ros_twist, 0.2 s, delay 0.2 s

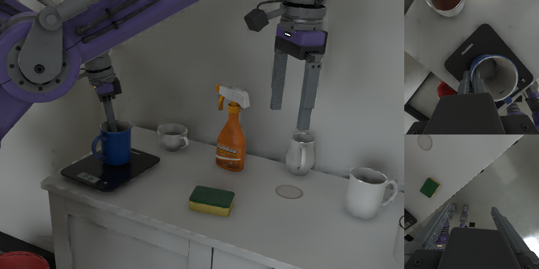R 559 -151 318, 0 0 -100, 0 -100 0, 80. L 343 349 97, 18 0 -98, 2 -100 0, 6. Camera 185 -756 577, 32 86 -40, 94 -33 5

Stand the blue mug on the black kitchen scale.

right_twist: {linear: {x: 0.000, y: 0.000, z: 0.000}, angular: {x: 0.00, y: 0.00, z: 0.00}}
right_gripper: {position: 0.080}
left_twist: {linear: {x: 0.001, y: 0.000, z: -0.003}, angular: {x: 0.00, y: 0.00, z: 0.00}}
left_gripper: {position: 0.000}
